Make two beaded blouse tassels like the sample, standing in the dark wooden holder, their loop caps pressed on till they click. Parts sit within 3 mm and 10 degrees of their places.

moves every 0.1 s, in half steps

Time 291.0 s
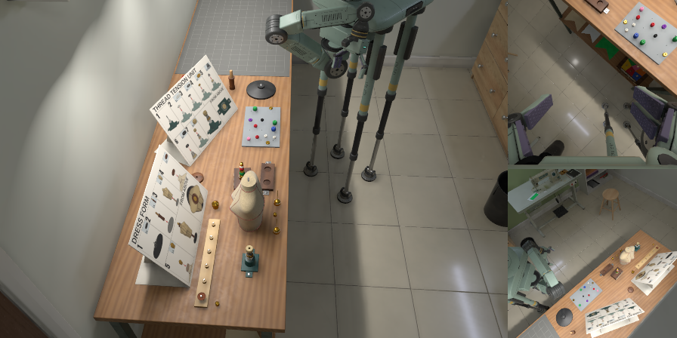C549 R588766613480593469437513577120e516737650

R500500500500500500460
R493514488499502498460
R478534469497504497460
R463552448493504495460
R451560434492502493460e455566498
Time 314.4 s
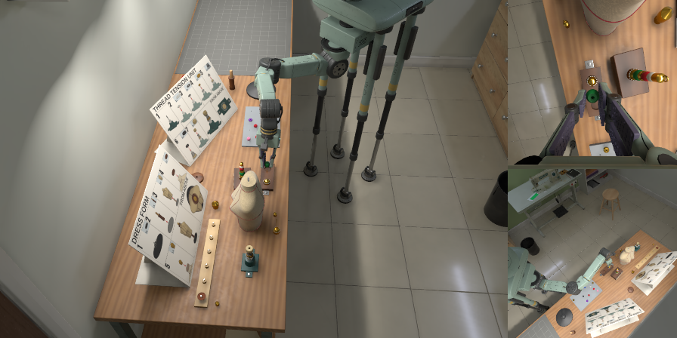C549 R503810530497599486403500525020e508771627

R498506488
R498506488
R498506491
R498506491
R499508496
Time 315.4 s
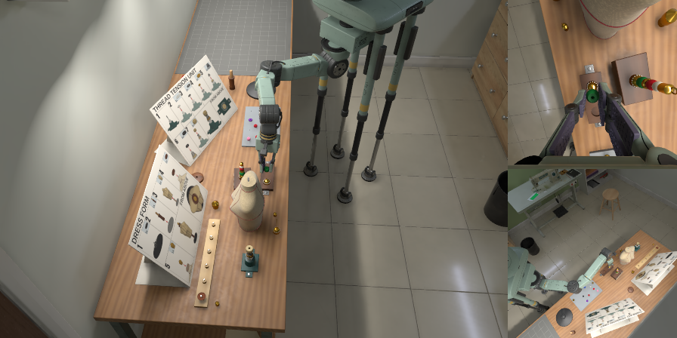C549 R503813527496599486403500525020e509773624

hold
hold
R500524500
R500548500
R500562500
R500554500
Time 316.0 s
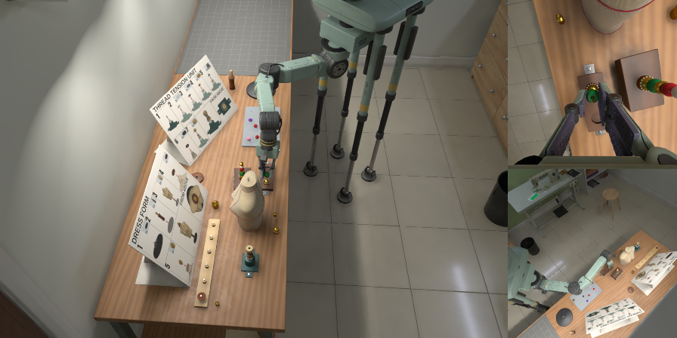C549 R503823527497599486403500525020e507777625

R500542500
R500528500500500500511
R500514500
hold
hold
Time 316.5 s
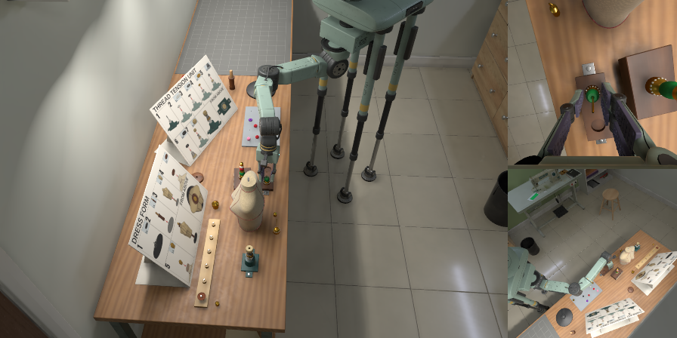C549 R503828527496599486403500525031e506780626

hold
R500500500
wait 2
R500470500
R501438502500500500497
R501412504
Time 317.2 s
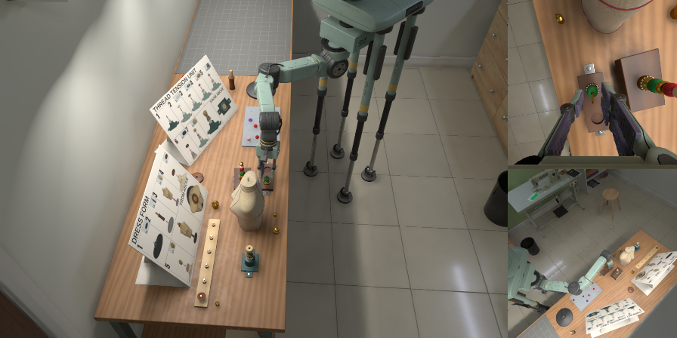C549 R503819527496599485403500525028e507777625

R500410516498500501500
R499440550494502505500e476478556
R502482586491502508500
R500512605495502507500
R502524607
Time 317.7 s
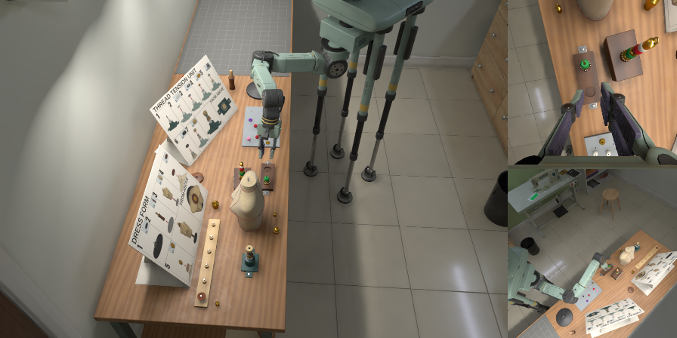C549 R503810546491598481404496526028e501772642

R504530607506502501500
R506532606509502498500
R507528607512502496500
R508522605515502493500
R507524597515504490500
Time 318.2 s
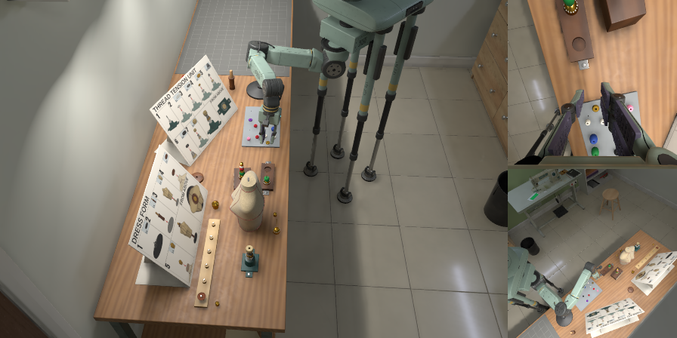C549 R505817573493599489404496528028e495774666

R507528582514504489500
R504534559512504490500
R501534536509502492500
R501528520506500495500
R502518509
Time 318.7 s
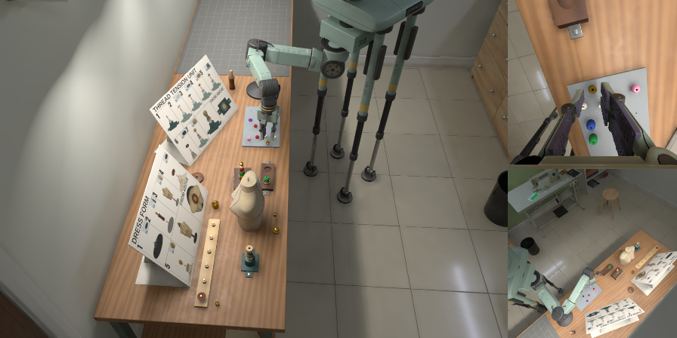C549 R506824584499600496404500529028e495778675

R503512503
R501508502
hold
hold
hold
R500518503
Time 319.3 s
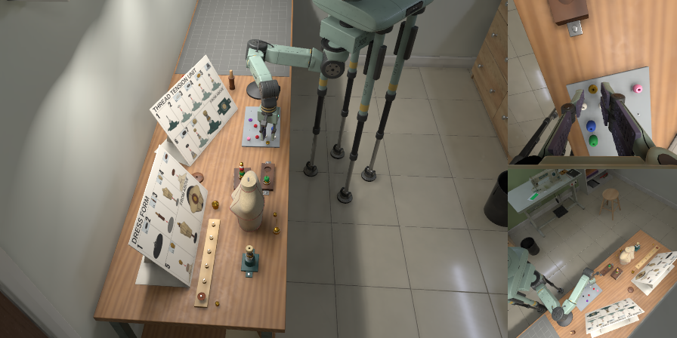C549 R506826585499600496404500529028e495779675

R500534503
R498536501
R500528500
R500516500
R500508500
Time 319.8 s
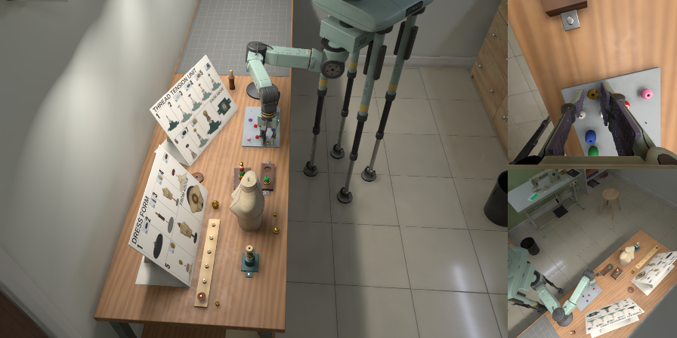C549 R506833585499600497404500529028e494782676

hold
hold
R500500500500500500485
hold
hold
hold
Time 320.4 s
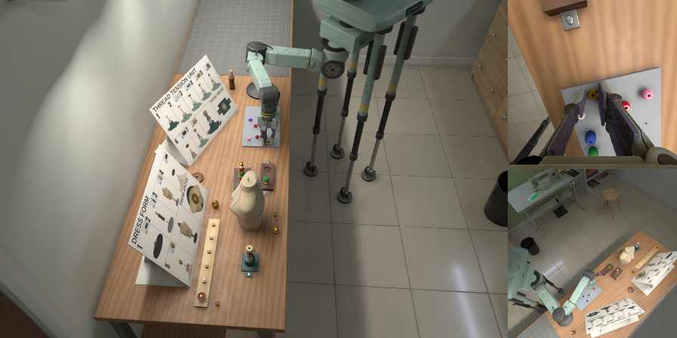C549 R506833585499600497404500529018e494783676

hold
hold
R500500500500500500494
hold
hold
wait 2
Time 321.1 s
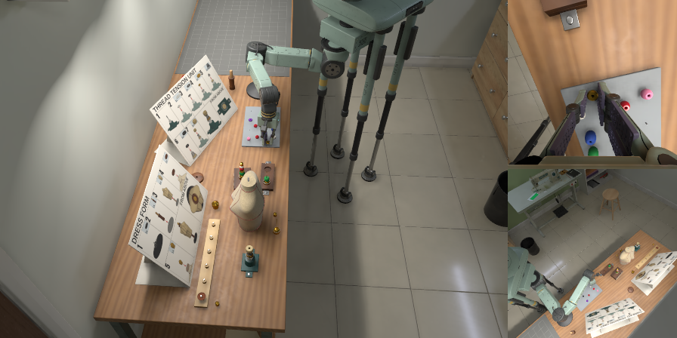C549 R506833585499600497404500529017e494783676

R499468498498500501500
R498438488497498503500e502476490
R494426461492490509500
R492432429487484513500
R493444408489480512500
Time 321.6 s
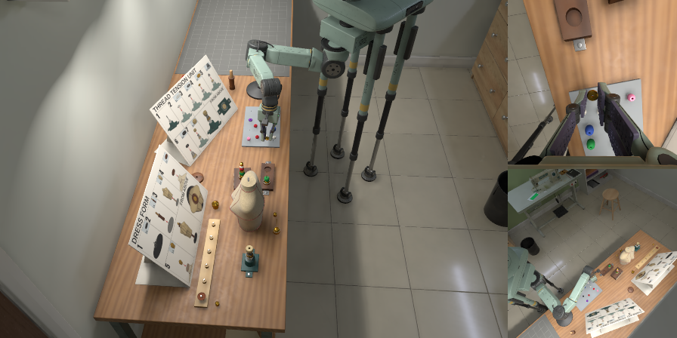C549 R505819577494599491403496523017e495776670

R496454400492478506500
R498464396495476504500
R498468393497476503500
R497470392501478502500
R496472393504478499500
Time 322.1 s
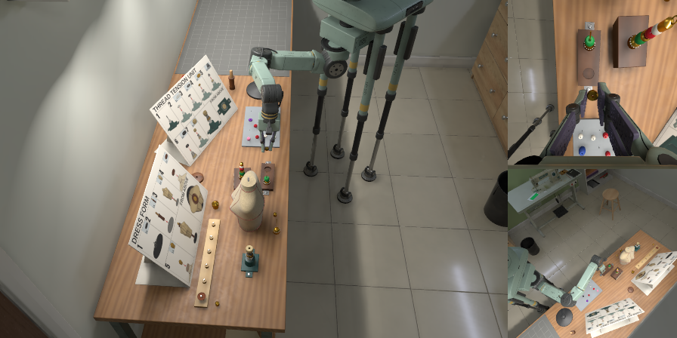C549 R504809550494599487400494503017e500771645

R495478401507482497500
R493486413511486494500
R495502437512490496500
R496514457510492497500
R496518480
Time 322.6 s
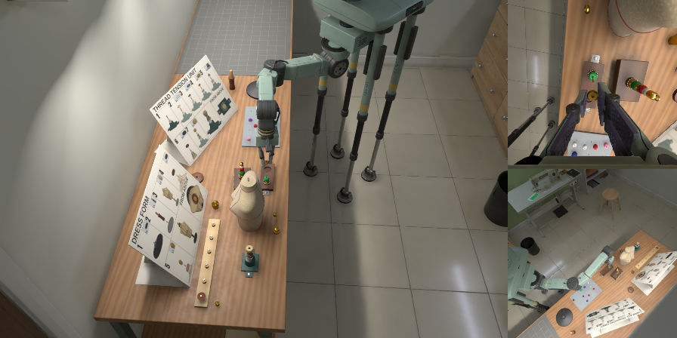C549 R503807530500600496400500490017e513769619

R497516497
R500512503
R500508503
hold
hold
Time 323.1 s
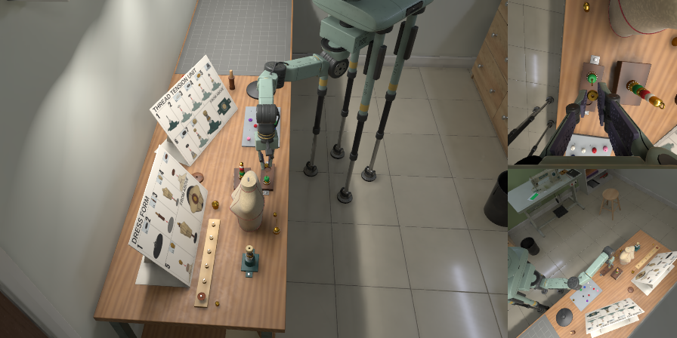C549 R502810530500600497401500490017e513771619

hold
R500502497
R501504494
R502506490
R502506490
R502504490
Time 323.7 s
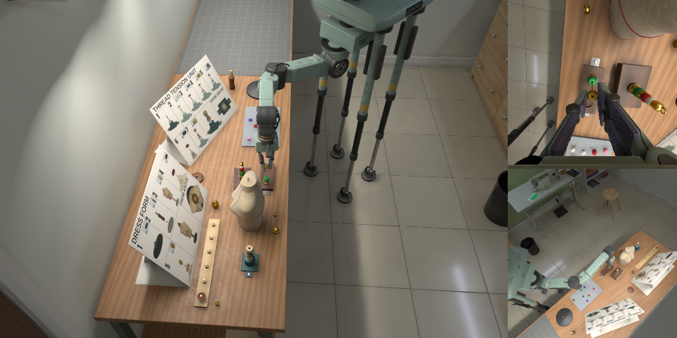C549 R503811528500600497401500490017e514771617

R501504489
R502506490
R501510494
R499512498
R500510500
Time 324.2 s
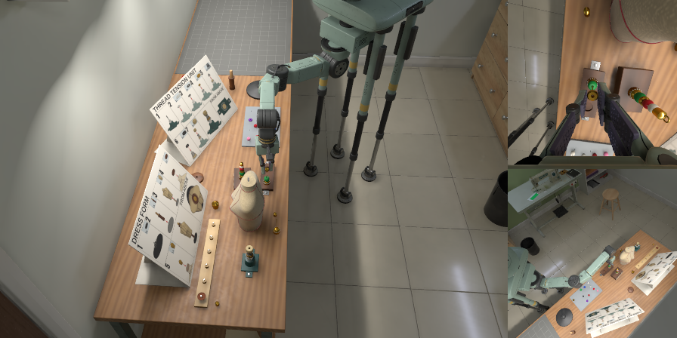C549 R503813527500600497401500490017e515772616

hold
hold
hold
R500526500
R500550500
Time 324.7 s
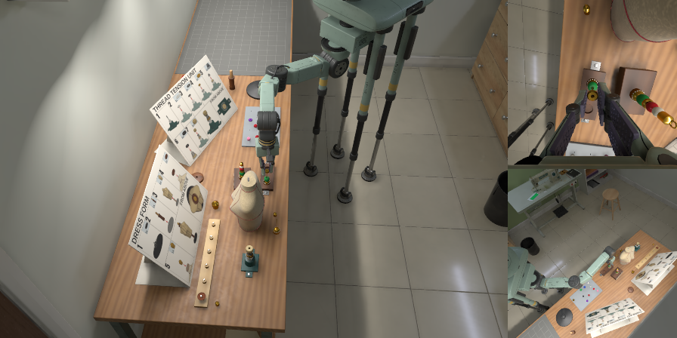C549 R503817527500600497401500490017e514773616

R498552501
R500534500499500498511
R501518502
R500506500
hold
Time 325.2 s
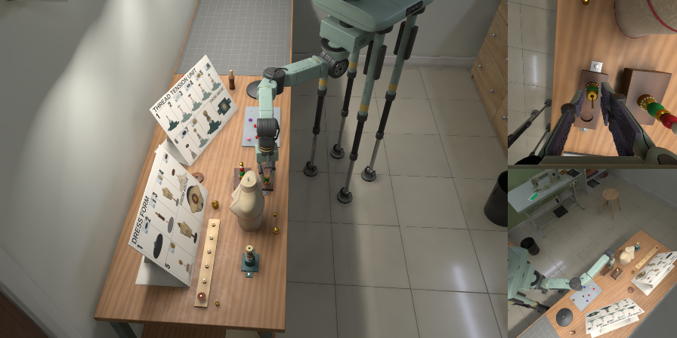C549 R503823527501600496401500490028e512778618

hold
hold
R500468500
R500438503
R497430525495504504500
R492444550489506509500
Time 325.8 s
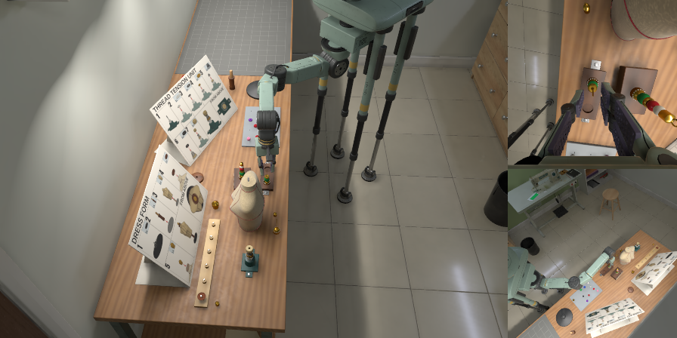C549 R503813528500600495400499491028e512773619

R485470577482510512500e435492614
R483494594476512515500
R484512603474514519500
R485518602474514519500
R488522603475514517500
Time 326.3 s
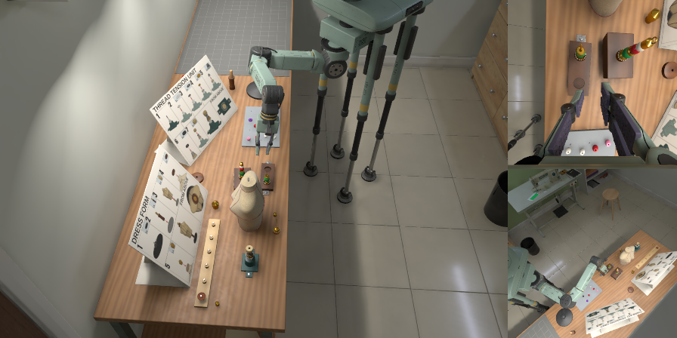C549 R499811552483595475402483503028e497772654

R486522607477514516500
R487518608485516510500
R487514608494516499500
R489510610506516488500e509516591
R487508611514518479500e512514578
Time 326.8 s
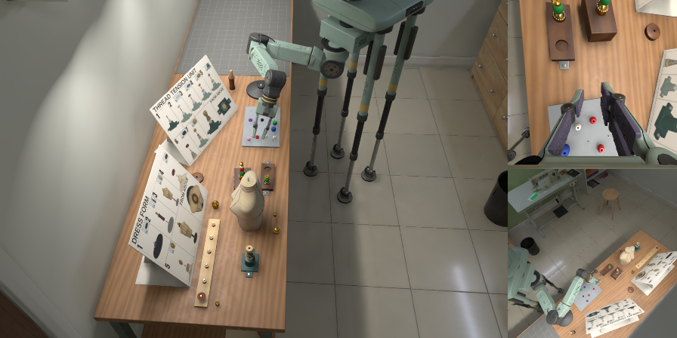C549 R496815580474591468404479519028e496777687

R489510607517520473500e514510568
R488512605519520472500e515514563
R487518601515520475500e518518563
R488522587511518478500
R492526563507512484500
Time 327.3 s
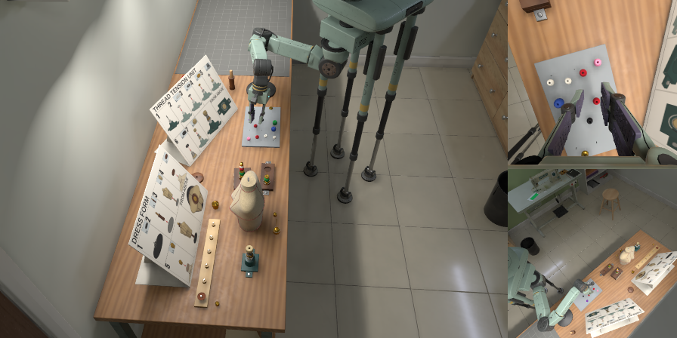C549 R493819607490598483406496535028e501781705

R494526541507508489500
R498524523
R500518510
R501512504
R500508500
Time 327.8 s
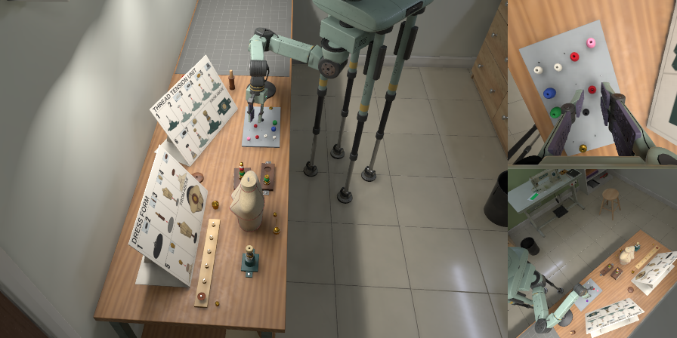C549 R492824613494599486407500538028e502784709

R500504500
hold
hold
R499516498
R500534497
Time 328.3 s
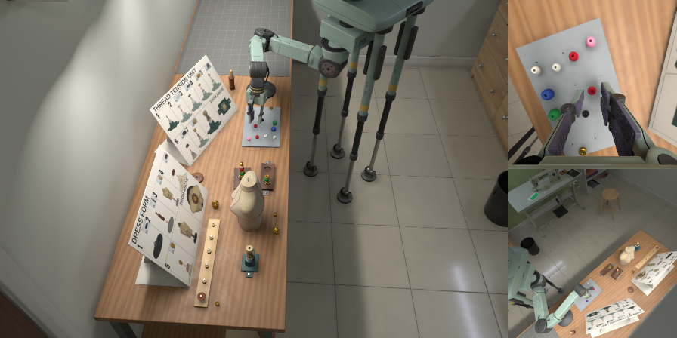C549 R492827612494599486407500538028e502785709

R500538497
R502528499
R500516500
R500508500
hold
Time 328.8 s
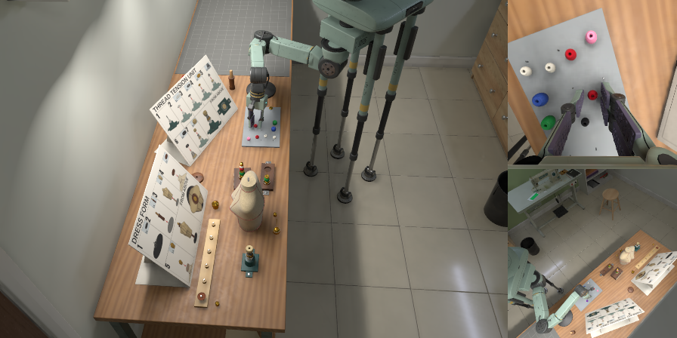C549 R492833612494599486407500538028e502788710

hold
R500500500500500500483
hold
hold
hold
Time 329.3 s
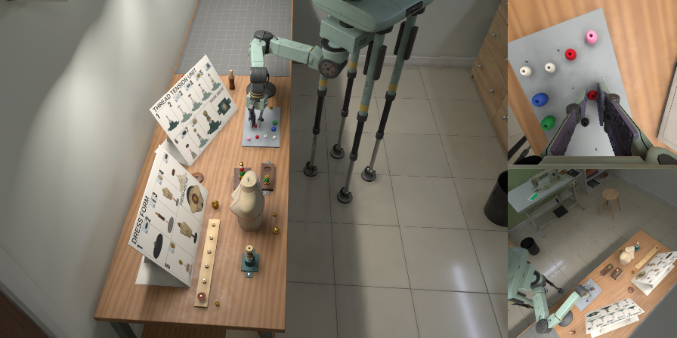C549 R492833612494599486407500538016e502788710

hold
hold
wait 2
R502468496498500501500
R503440485497500503500
R511432453495494509500
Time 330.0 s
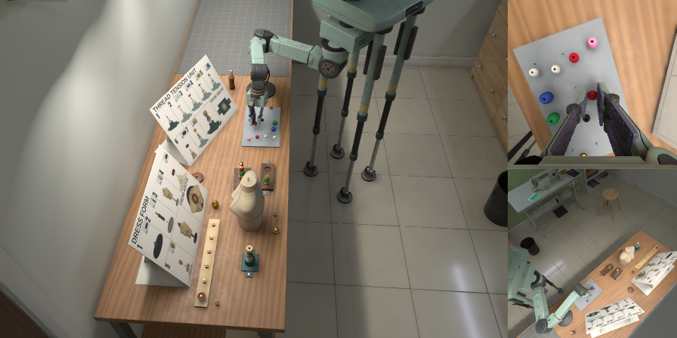C549 R493826611493599485407499538016e502785709

R517442419491490518500
R522454400486490521500
R521462396480492524500
R520466391479492522500
R518468392480494519500e487484423
